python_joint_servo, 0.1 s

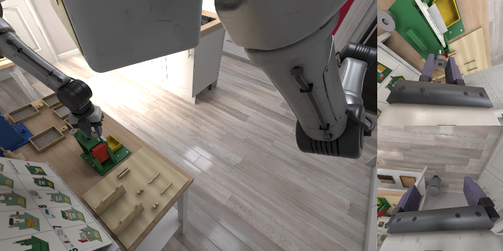R joints 34 20 -29 77 -145 96 -10, 575 -235 313, 3 7 -100, 52 -85 -4, 94. L joints -67 28 -32 118 -25 -52 119, -127 191 189, 0 -1 -100, 91 -42 1, 27. Torso joints 692. Base. Camera -111 -393 721, 41 56 -72, 82 -57 3
right.servo_j([0.590, 0.355, -0.505, 1.336, -2.530, 1.678, -0.167])
right.gripper.move(0.094)
left.servo_j([-1.161, 0.483, -0.567, 2.054, -0.437, -0.910, 2.073])
left.gripper.move(0.027)
torso.move(0.692)
base.move(0.000, 0.000, 0.000)

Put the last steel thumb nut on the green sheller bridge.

left.servo_j([-1.162, 0.445, -0.530, 2.027, -0.412, -0.888, 2.301])
left.gripper.move(0.000)
